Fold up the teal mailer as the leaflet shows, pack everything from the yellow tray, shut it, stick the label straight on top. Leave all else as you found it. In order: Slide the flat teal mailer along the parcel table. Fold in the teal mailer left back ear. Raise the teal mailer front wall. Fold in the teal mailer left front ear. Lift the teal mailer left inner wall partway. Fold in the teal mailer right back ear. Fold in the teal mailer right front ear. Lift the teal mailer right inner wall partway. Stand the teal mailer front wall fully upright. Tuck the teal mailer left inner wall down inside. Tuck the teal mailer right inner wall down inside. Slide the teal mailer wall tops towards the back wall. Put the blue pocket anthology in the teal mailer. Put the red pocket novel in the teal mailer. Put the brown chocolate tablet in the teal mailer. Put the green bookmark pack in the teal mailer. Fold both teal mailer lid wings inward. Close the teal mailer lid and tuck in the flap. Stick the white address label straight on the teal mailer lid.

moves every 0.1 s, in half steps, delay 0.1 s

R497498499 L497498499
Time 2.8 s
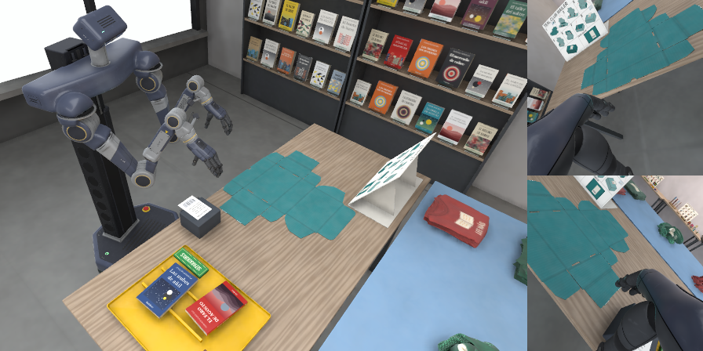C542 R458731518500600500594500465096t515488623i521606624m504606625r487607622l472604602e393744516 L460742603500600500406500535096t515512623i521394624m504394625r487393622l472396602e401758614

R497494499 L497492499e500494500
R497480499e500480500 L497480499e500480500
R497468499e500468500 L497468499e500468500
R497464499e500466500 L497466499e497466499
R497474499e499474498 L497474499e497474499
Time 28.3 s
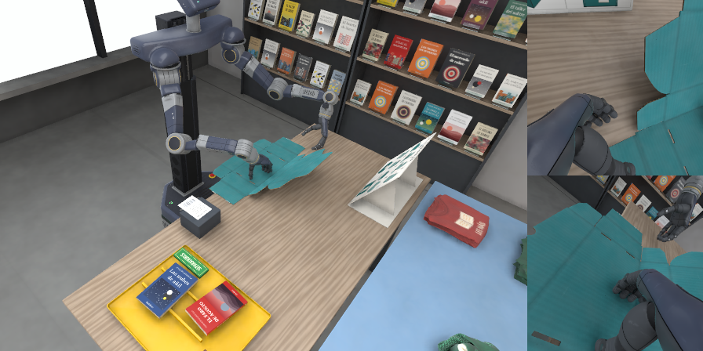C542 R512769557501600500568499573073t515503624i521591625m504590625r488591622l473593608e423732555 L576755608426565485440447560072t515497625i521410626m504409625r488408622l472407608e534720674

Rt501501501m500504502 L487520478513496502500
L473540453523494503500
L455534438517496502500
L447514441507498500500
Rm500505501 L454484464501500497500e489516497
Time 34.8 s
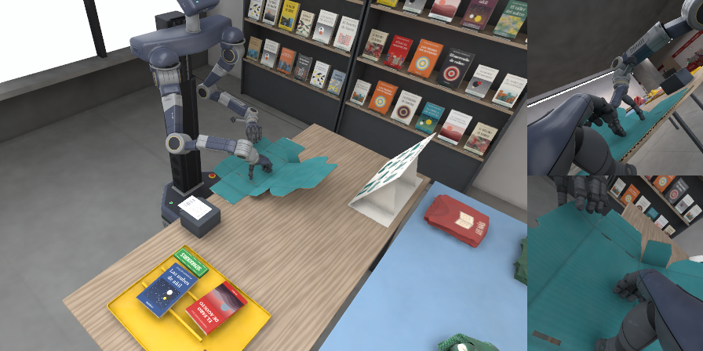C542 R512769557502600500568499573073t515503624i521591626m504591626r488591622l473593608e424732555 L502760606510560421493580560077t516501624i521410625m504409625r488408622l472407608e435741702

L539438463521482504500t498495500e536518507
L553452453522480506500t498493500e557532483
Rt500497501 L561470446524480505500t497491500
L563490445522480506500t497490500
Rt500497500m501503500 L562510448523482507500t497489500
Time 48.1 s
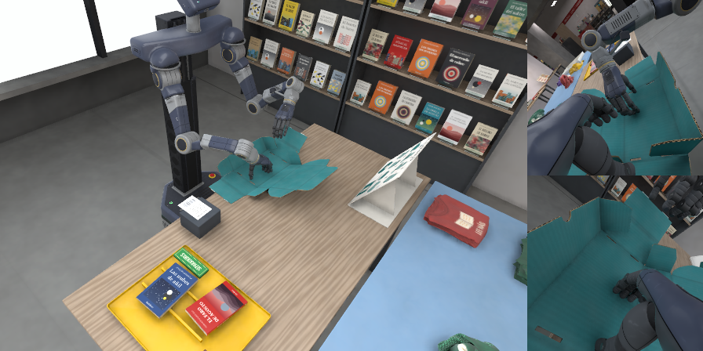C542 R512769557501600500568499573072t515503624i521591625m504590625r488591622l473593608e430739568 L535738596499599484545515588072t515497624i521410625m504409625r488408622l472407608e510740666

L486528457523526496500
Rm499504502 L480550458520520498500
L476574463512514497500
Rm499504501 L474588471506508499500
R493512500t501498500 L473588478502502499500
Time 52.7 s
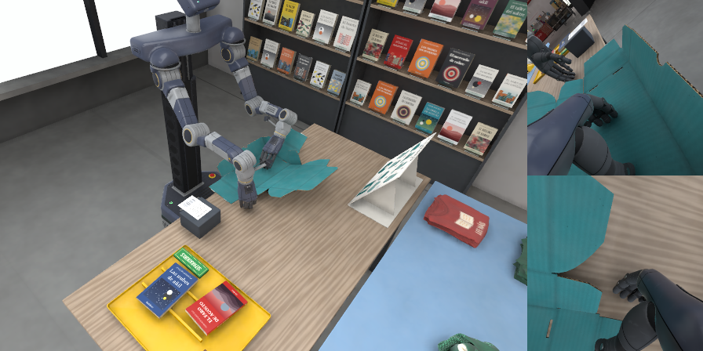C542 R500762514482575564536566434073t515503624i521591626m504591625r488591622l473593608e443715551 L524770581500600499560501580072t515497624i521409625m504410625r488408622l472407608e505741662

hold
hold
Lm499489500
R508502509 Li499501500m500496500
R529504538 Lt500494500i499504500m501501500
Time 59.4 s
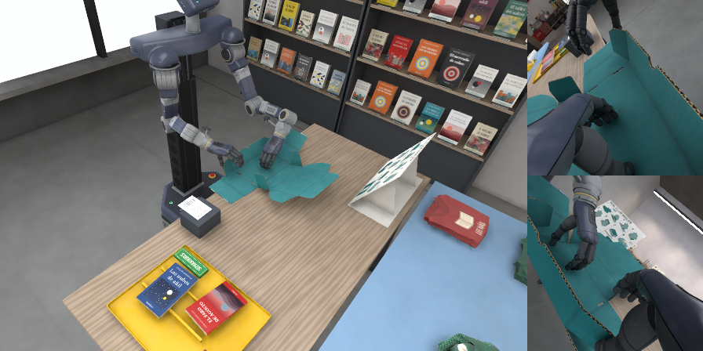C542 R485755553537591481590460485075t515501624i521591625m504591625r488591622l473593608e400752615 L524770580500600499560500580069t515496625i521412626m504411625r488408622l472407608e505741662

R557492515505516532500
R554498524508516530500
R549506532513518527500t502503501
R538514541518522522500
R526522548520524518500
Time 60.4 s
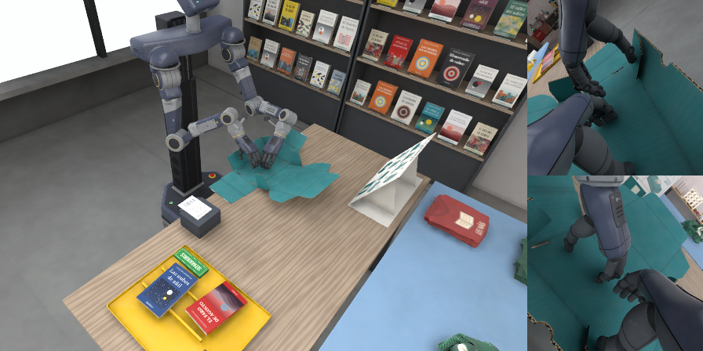C542 R499762570494600500588506453070t515506625i521591625m504591625r488591622l473593608e414751588 L524770580500600499560500580069t515496625i521412626m504410625r488408622l472407608e505741662

R500500500500500500500t502497500
R501496497497500499500
R507472477491492493500t501497500
R512444458485484486500t500497499e506490471
R509422453485484486500
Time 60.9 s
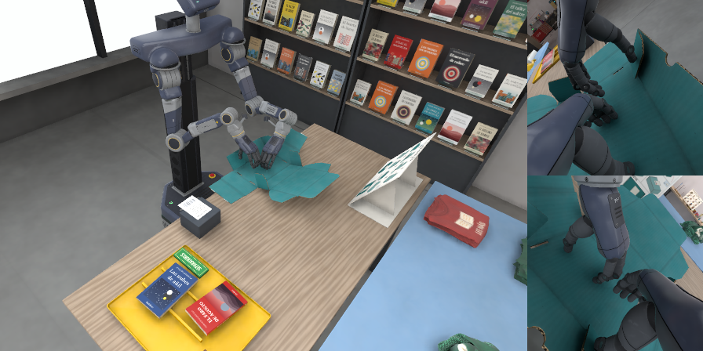C542 R501758567497600496590501457073t517503625i521591625m504591625r488591622l473593608e415750585 L524770580500600499560500580069t515495625i521412626m504410625r488408622l472407608e505741662

R499416459487486486500t499500500
R469430458493486481500
R437454451497486474500
R417472449498486469500
R412482452500486468500t499500500
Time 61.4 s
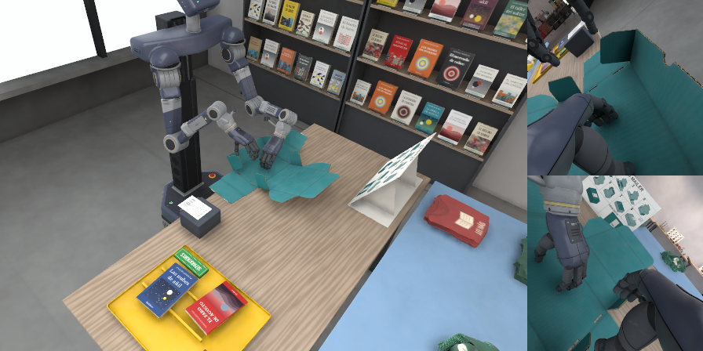C542 R493741554518598488593480471073t516503624i521591625m504591625r488591622l473593608e408751589 L524770580500600499560500580069t515496625i521412626m504410625r488408622l472407608e505741662

R414490455499486466500
R421500460498488464500
R436518470496492465500
R450536483493496465500
R461546493492498463500
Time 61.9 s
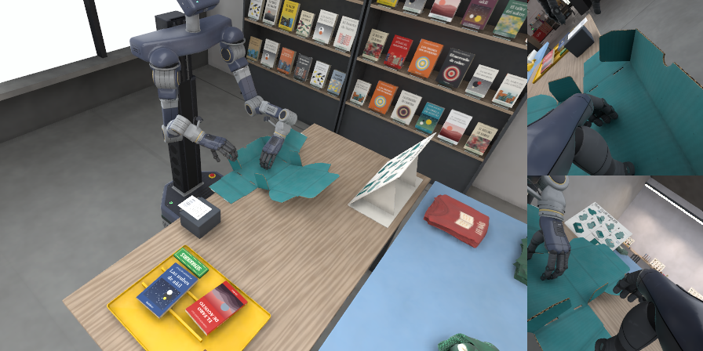C542 R473741544550586489584449481073t515503624i521591625m504591625r488591622l473593608e404753613 L524770580500600499560500580069t515496625i521412626m504410625r488408622l472407608e505741662

R465550495492500463500
R466554494490500464500
R466558494491500466500
R470572488493500472500
R477584481495500480500
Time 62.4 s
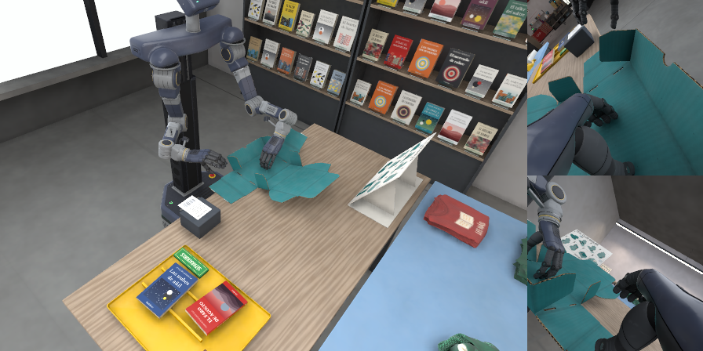C542 R464755542576563483561422486073t515503624i521591625m504591625r488591622l473593608e408750626 L524770580500600499560500580069t515496625i521412626m504410625r488408622l472407608e505741662

R495582471498500489500
R512562465
R522510471500498504500
R524456481500500507500
R519424493502500511500
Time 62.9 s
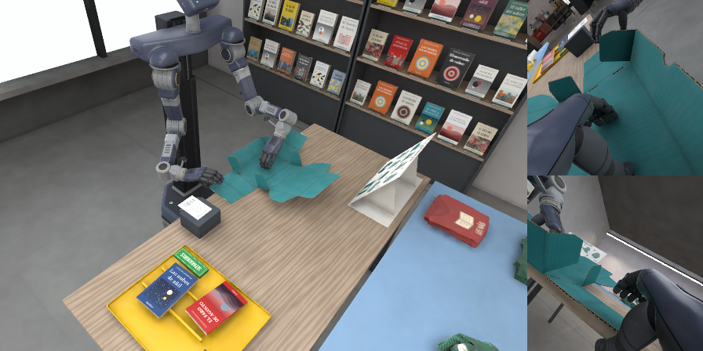C542 R466767534579558483557419487073t515503624i521591625m504591625r488591622l473593608e406752618 L524770580500600499560500580069t515496625i521412626m504411625r488408622l472407608e505741662

R519412505503500512500
R525412515503500512500t500501500
R535416524504500514500
R544424532502500515500t500502500
R551432540503500517500t500503500
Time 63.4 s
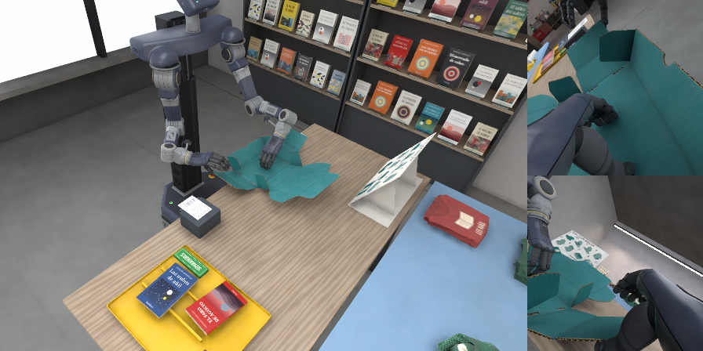C542 R473745537571568484567427485075t515501624i521591625m504591625r488591622l473593608e405752617 L524770580500600499560500580069t515496625i521412626m504411625r488408622l472407608e505741662

R557442546503500517500
R562452550505500516500
R566466557505500516500t500502500
R568476560503502517500
R568490560503504517500
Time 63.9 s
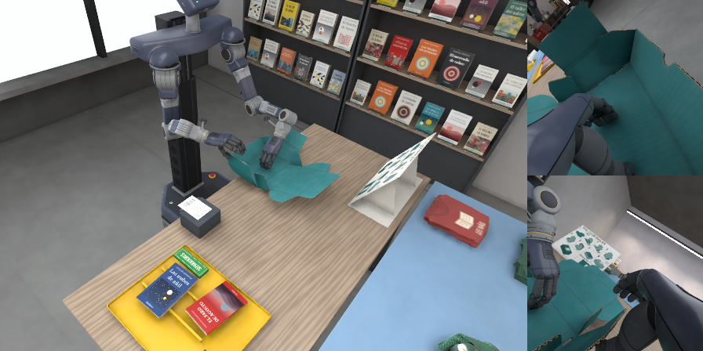C542 R489732550559580487578440483073t514503624i521591625m504591625r488591622l473593608e403753608 L524770580500600499560500580069t515496625i521412626m504411625r488408622l472407608e505741662

R561500557504506514500t501502500
R528500528t502502501
R489498490500500496500
R456502461498496489500
R438508446497496483500
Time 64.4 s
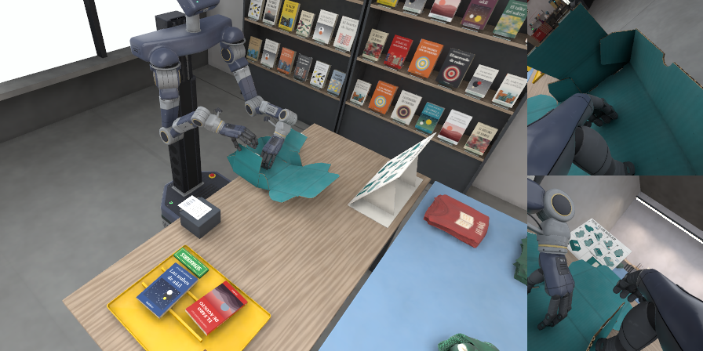C542 R494732555555582487580443481071t515505625i521591625m504591625r488591622l473593608e403753607 L524770580500600499560500580069t515496625i521412626m504410625r488408622l472407608e505741662

R433516442496496481500t501500500
R434526443497498483500t501499500
R435538445497500483500
R442542453495500484500t500498499
R465528472497500490500
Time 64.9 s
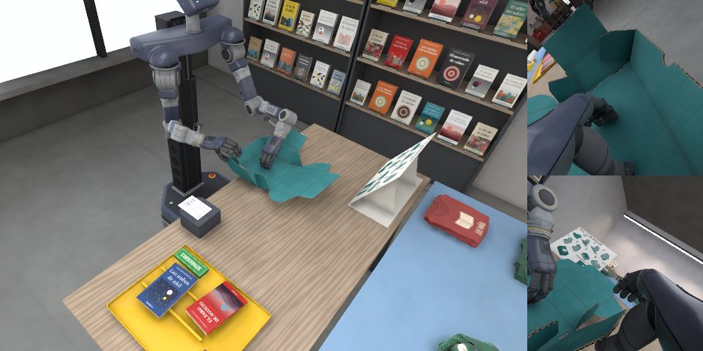C542 R478738541567572485571431484072t516504625i521591625m504591625r488591622l473593608e404752616 L524770580500600499560500580069t515496625i521412626m504410625r488408622l472407608e505741662

R488510491
hold
hold
hold
hold
hold
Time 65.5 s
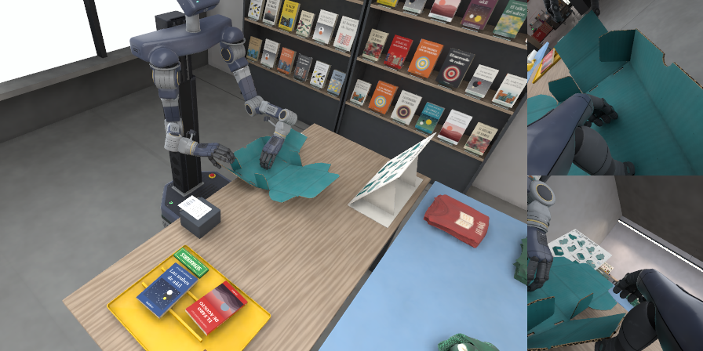C542 R475740539569570485569429485073t515503624i521591625m504591625r488591622l473593608e404752616 L524770580500600499560500580069t515496625i521412626m504410625r488408622l472407608e505741662

R502500503
hold
hold
hold
R474520495499500494500t500511500i500490500m500491500r500492500l500492501
R448534494498500489500t500514500i500487500m500488500r500488500l500489501e516496528
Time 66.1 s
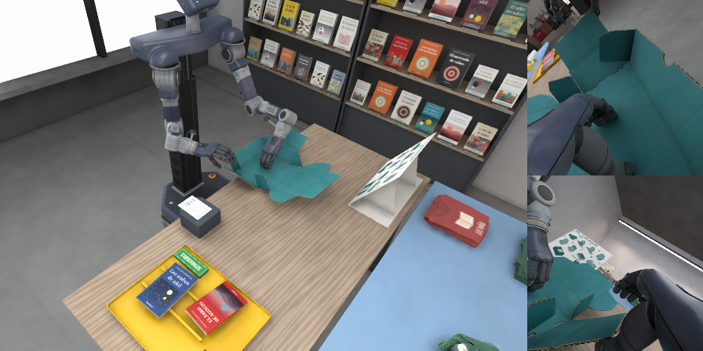C542 R473742539570569484568428485069t515505624i521589625m504589625r488590622l473591609e404752617 L524770580500600499560500580069t515496625i521412626m504410625r488408622l472407608e505741662

R446506511t500513500i500487500m500488500r500488500l499488501
R461462528t500506500m500492500r500492500l499494500
R487430529499498503500t500508500i500496500m500498500r500494500l500495500
R513420518500494507500t499500500m500497500r500497500
R535440508497486515500t500503500i501496500m500496500r500497500l500497500
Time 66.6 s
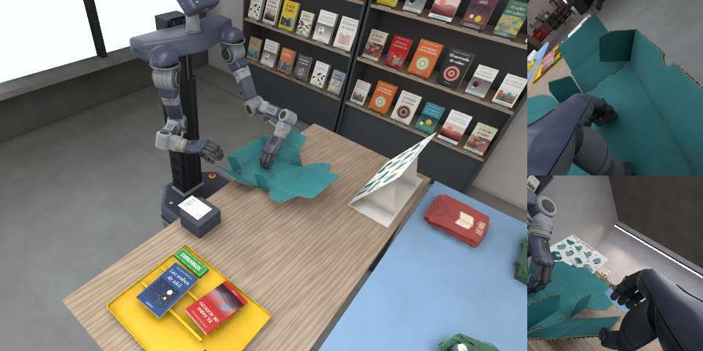C542 R466734543572568484566426486042t515519624i520576625m504577625r488576622l472578609e406752618 L524770580500600499560500580069t515496625i521412626m504410625r488408622l472407608e505741662

R544470500494478522500t500506500i500496500m500498500r500498500l500498500
R545490494494474525500t501520496i500490498m500495499
R545500494494474525500t500502500i500499500m500499500
R546504496494476525500t500495501i500502501
R546504496495476526500
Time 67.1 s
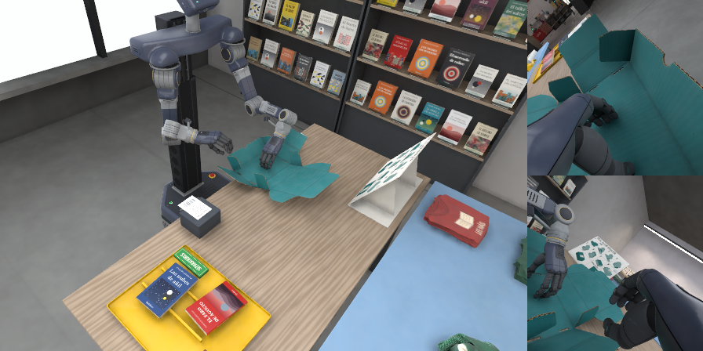C542 R477729543558581494582442505027t515529623i521569625m504572625r488573622l472575609e404752591 L524770580500600499560500580069t515496625i521412626m504410625r488408622l472407608e505741662

R545502494495476526500
R545502494494474525500
R546502496495474524500e518464415
R546504496495476524500
R545504497494476525500
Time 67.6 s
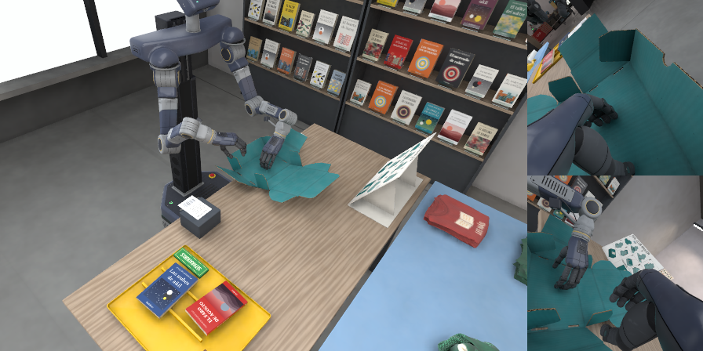C542 R489730542537593502589464528035t515522624i521572626m504572625r488573622l472575609e409743567 L524770580500600499560500580069t515496625i521412626m504410625r488408622l472407608e505741662

R546504499494474525500
R547504498494474525500
R546504496494476525500
R546508496492476526500
R546516496494476525500
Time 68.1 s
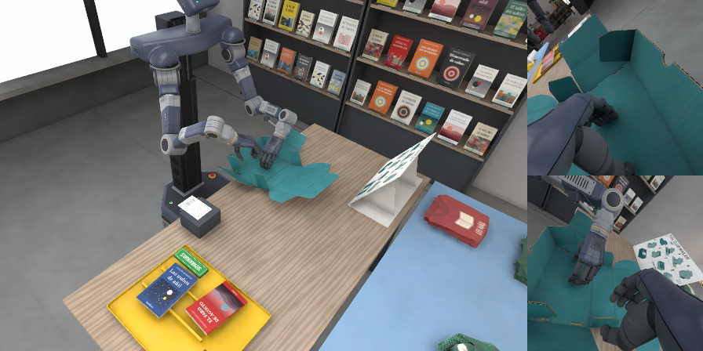C542 R500732540512599502585488551036t515522624i521572626m504572625r488573622l472575609e422728551 L524770580500600499560500580069t515496625i521412626m504410625r488408622l472407608e505741662

R538538498497482518500
R527560498497490511500
R517570497498496504500
R512572497
R509574499
